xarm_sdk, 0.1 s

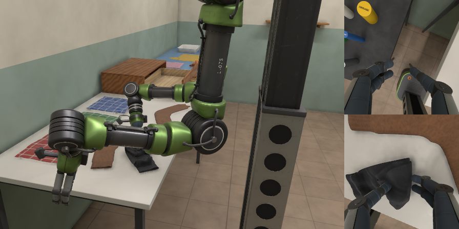R 416 -137 40, -5 9 -99, 48 -87 -10, 42, tips 0 -30 145, 12 29 146, -12 28 146. L 433 374 150, 20 6 -98, 26 -97 0, 34, tips 0 26 145, 12 -25 147, -12 -25 147. Base. Camera 21 938 642, 20 -91 -37, -97 -23 3
right.set_servo_cartesian([415.6, -136.9, 40.4, -174.1, -0.3, 29.1])
right.set_gripper_position(280)
right.move_thumb(0.0, -30.2, 145.0)
right.move_index(11.5, 28.7, 146.5)
right.move_middle(-11.5, 28.4, 146.3)
left.set_servo_cartesian([433.0, 373.5, 150.1, -180.0, -12.2, 15.0])
left.set_gripper_position(228)
left.move_thumb(0.0, 26.0, 145.4)
left.move_index(11.5, -25.1, 146.7)
left.move_middle(-11.5, -24.6, 146.6)
base.move(0.0, 0.0, 0.0)

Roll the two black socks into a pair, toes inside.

right.set_servo_cartesian([418.1, -141.4, 29.7, -164.9, -0.1, 29.1])
right.set_gripper_position(342)
right.move_thumb(0.0, -36.1, 145.0)
right.move_index(11.5, 33.0, 146.4)
right.move_middle(-11.5, 32.7, 146.3)
left.set_servo_cartesian([433.4, 373.2, 150.0, -180.0, -12.2, 15.0])
left.set_gripper_position(229)
left.move_thumb(0.0, 25.9, 145.5)
left.move_index(11.5, -24.9, 146.8)
left.move_middle(-11.5, -24.9, 146.7)
base.move(0.0, -0.1, 0.0)
